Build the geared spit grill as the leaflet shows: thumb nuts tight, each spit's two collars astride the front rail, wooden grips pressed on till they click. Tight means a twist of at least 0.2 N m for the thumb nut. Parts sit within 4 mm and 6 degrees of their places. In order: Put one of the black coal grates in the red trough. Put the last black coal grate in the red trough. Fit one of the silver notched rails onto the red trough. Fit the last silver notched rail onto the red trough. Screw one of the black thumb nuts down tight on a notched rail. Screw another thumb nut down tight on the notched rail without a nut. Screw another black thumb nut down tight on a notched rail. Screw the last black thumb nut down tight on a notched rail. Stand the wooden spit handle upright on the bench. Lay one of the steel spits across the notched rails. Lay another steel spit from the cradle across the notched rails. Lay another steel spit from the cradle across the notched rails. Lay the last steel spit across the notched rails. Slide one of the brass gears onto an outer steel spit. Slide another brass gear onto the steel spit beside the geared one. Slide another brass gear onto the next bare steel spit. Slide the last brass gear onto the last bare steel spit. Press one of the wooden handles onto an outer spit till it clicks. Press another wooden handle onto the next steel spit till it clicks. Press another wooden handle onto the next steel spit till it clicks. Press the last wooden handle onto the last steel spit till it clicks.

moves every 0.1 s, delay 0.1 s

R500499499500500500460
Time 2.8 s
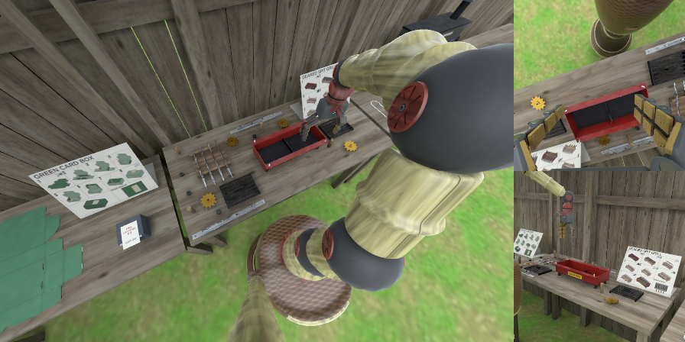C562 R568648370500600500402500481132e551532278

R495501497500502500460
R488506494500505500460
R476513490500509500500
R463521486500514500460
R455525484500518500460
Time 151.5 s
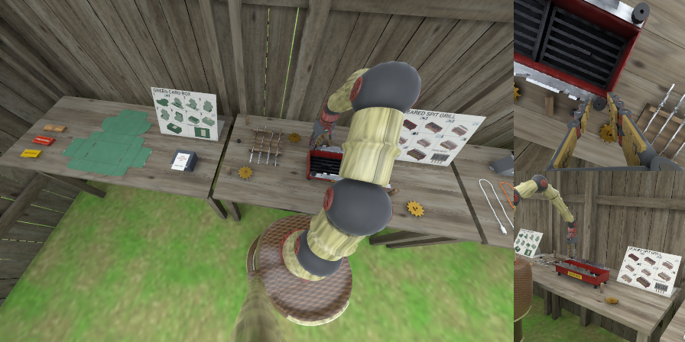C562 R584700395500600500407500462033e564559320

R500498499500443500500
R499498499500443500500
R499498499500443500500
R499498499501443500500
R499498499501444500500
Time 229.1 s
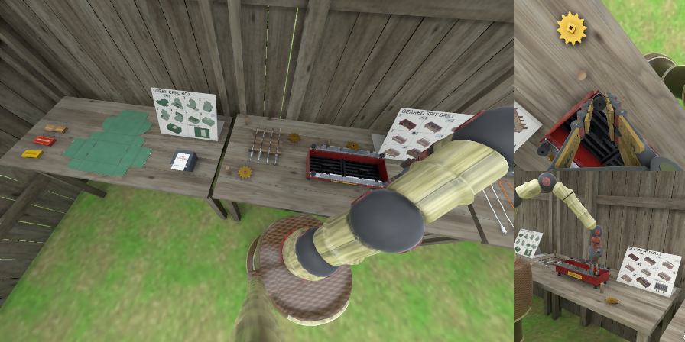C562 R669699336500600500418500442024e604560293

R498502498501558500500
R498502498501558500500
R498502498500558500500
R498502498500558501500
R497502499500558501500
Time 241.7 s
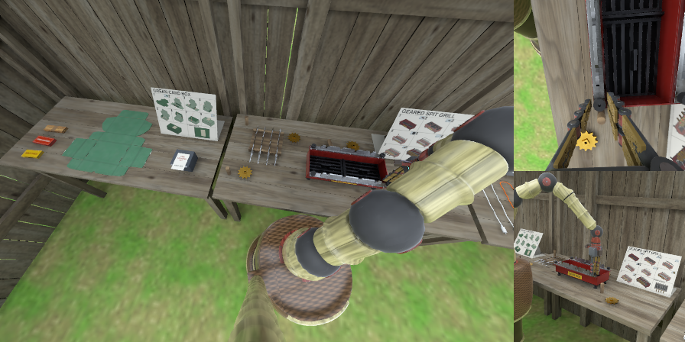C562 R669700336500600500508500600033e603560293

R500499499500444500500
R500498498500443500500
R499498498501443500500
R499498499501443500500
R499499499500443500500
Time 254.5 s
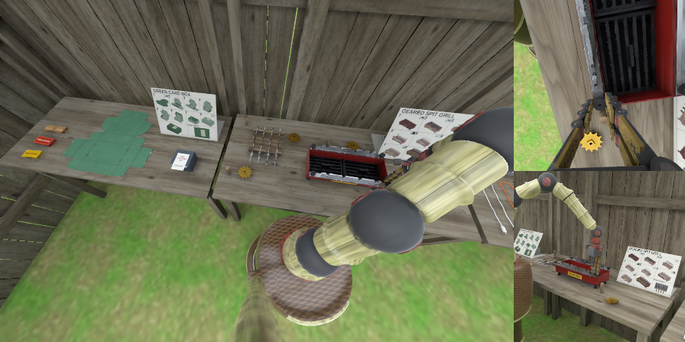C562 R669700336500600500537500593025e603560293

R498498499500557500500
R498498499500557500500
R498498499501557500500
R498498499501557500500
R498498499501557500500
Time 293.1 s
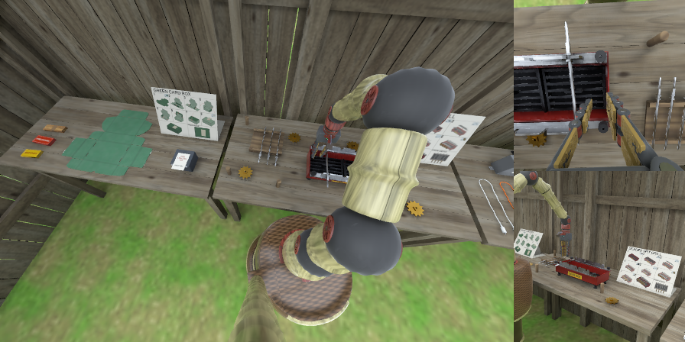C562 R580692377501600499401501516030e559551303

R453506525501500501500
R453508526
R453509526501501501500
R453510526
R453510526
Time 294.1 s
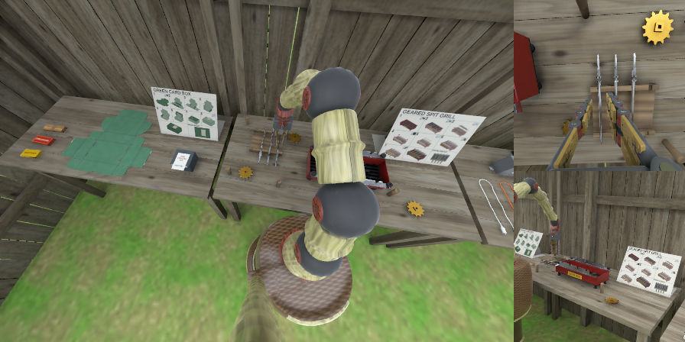C563 R532701404501600499401501517030e540564324

R459509523501501501500
R465507520
R476505514
R486502508
R495500503
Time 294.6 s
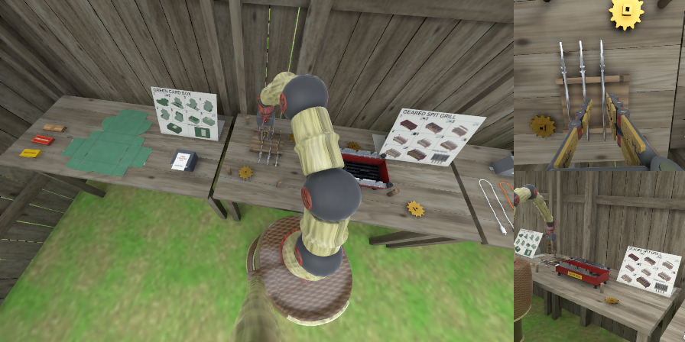C563 R513706414501600499402501518030e530573332

hold
R501498499
hold
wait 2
R502499499
R503499499
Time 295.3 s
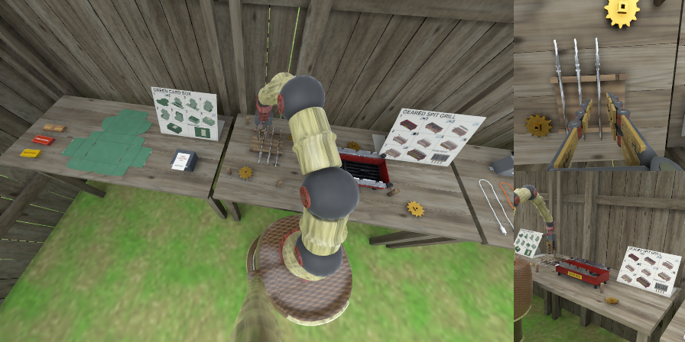C563 R511707415500600500402500518030e530574333

hold
hold
hold
R501511499
R500524498
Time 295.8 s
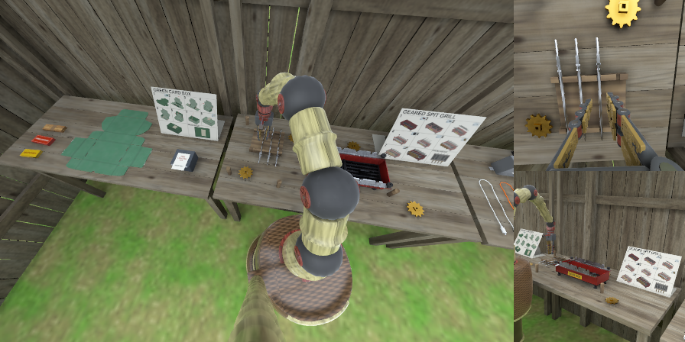C563 R511707415500600500402500518030e530574333

R500532497
R500529499
R501522499
R501516499
R501509499
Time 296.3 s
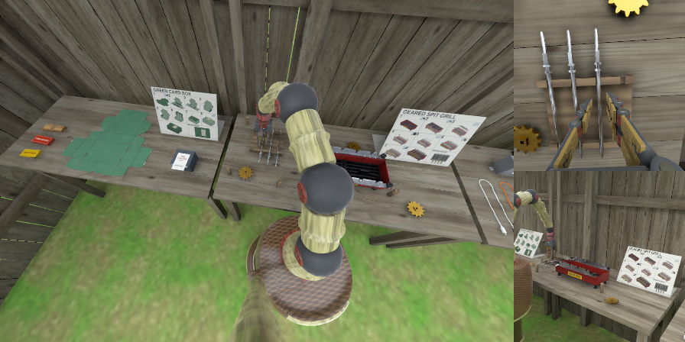C563 R511721415500600500402500518030e529582337

R501506498
R501502499
hold
hold
R501498499500499500470
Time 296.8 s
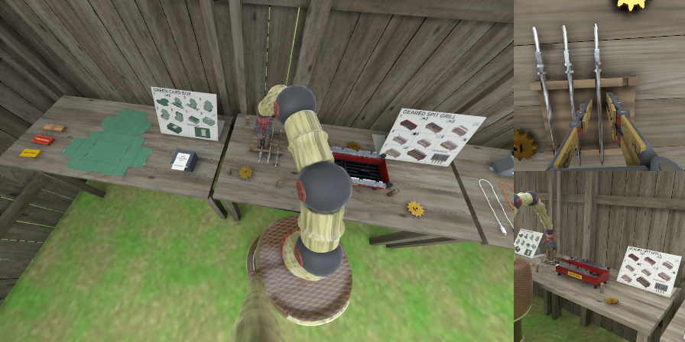C563 R511724415500600500402500518030e528584339

hold
hold
hold
hold
hold
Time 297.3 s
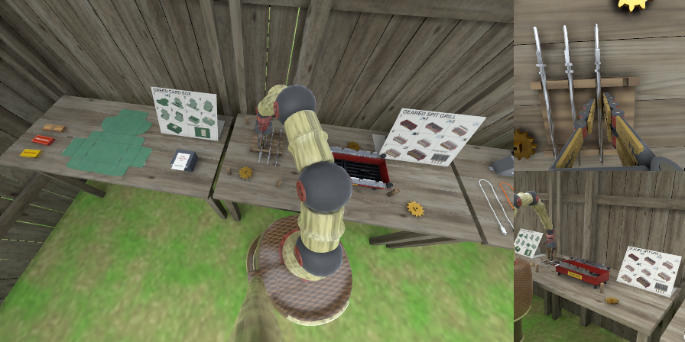C563 R511724415500600500401500517013e528584339

hold
hold
hold
hold
R501492499
R502486499
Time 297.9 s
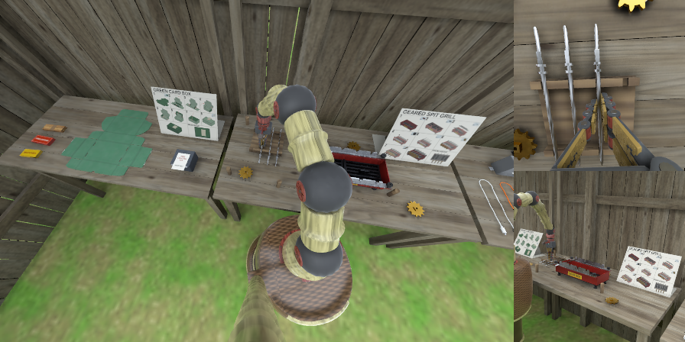C563 R511724415500600500401500517007e528584339

R506477497
R513473493
R526472487
R539474481
R547475476
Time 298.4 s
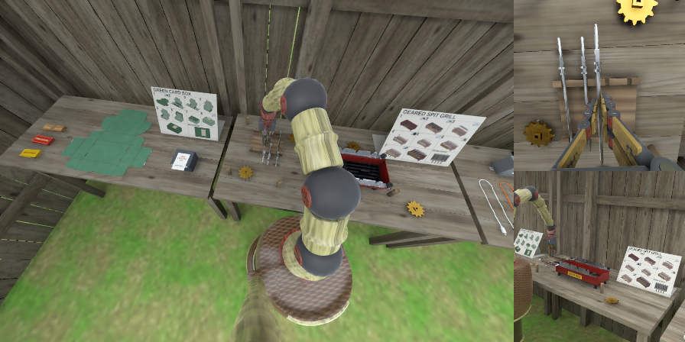C563 R518713411500600500401500517007e532576334

R549474476
R549474476
R550475476
R550476476
R550477475e521486478
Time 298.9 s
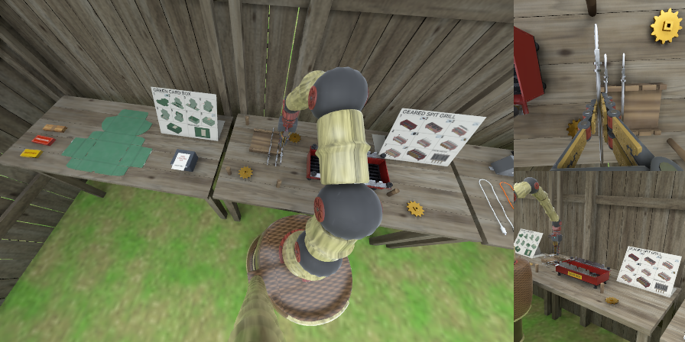C563 R542701400499600501401499517007e544563322

R551479474
R552482474
R552484474
R552487474
R553491474
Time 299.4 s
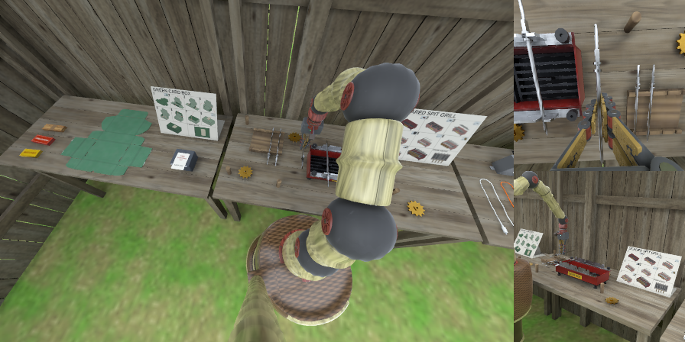C562 R568691387499600501401499517007e555554310

R553493474
R553496473
R554497473
R554498473
R552498473500499499500
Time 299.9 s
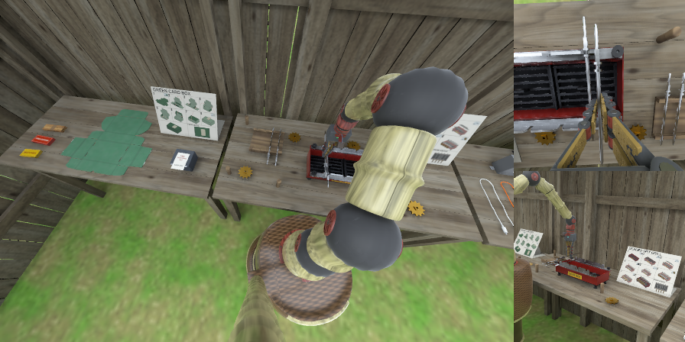C562 R595690374499600500401499517007e565551302

R547498475
R541499479
R529499485
R518499491
R508498496
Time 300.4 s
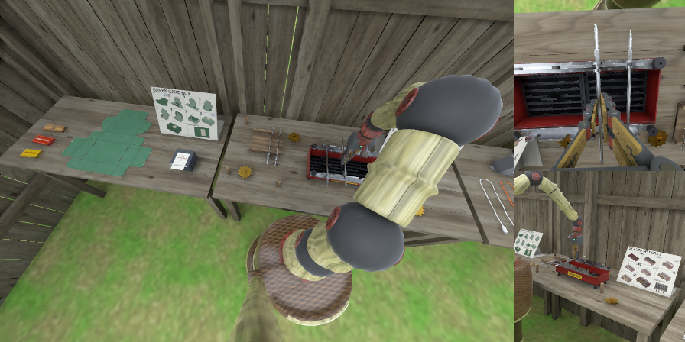C562 R615690364499600501401499516007e573551298

hold
hold
hold
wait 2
R498498499
hold
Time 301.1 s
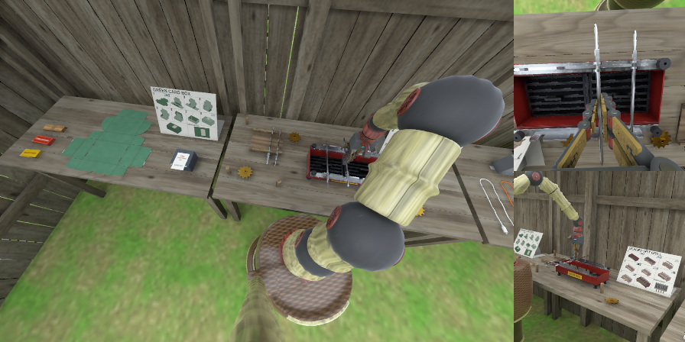C562 R616690364500600500401500516007e574551298

hold
hold
R499502498
R498506497
R498509497
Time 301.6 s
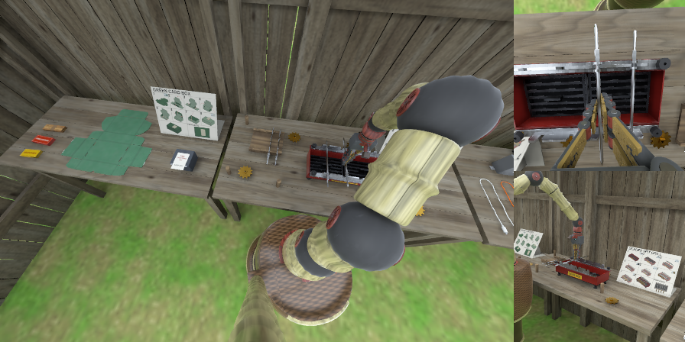C562 R616691364500600500401500516007e574551298

R499508498
R499507499
R499506499
R499506499
R499507499
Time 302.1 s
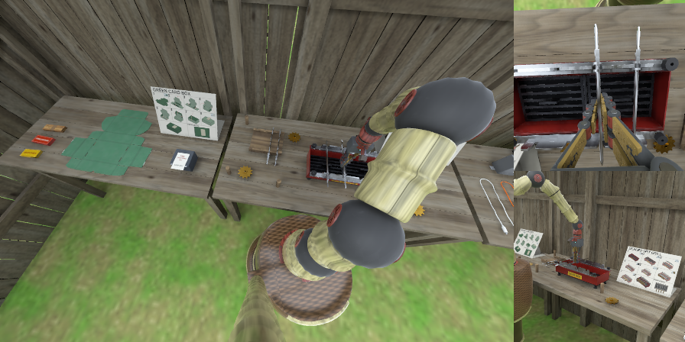C562 R616696363500600500401500516007e575553300

R499506499
R499505499
hold
hold
R499498498
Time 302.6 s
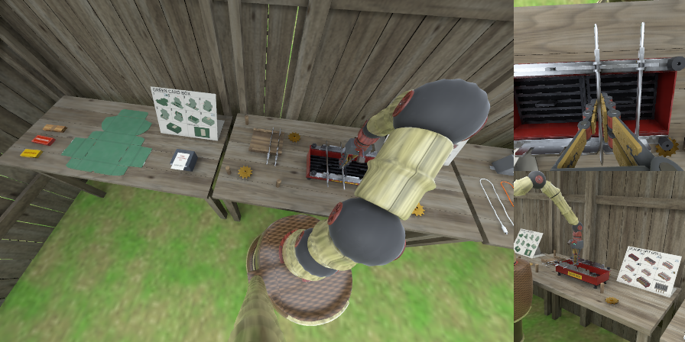C562 R616699364500600500401500516007e576555301

hold
hold
hold
R499498499500500500519
hold
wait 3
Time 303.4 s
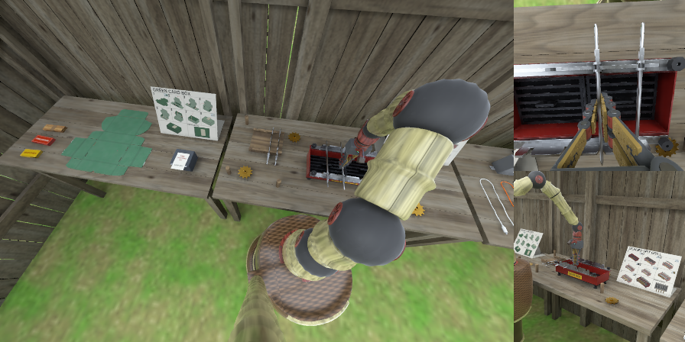C562 R616699363500600500401500516007e576555301

hold
hold
hold
hold
hold
R499492499
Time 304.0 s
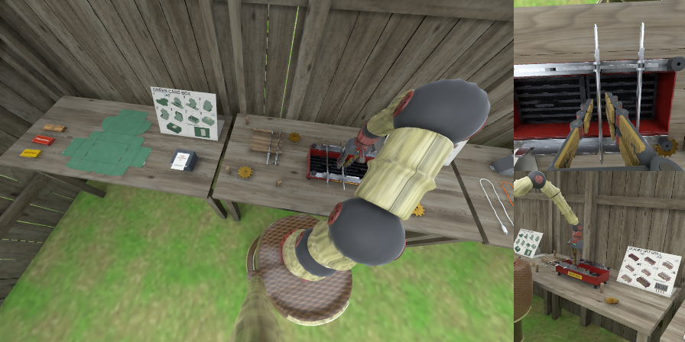C562 R616699363500600500401500516026e576555301

R499486499500500500504
R496478501
R490476503
R476481512
R462492519
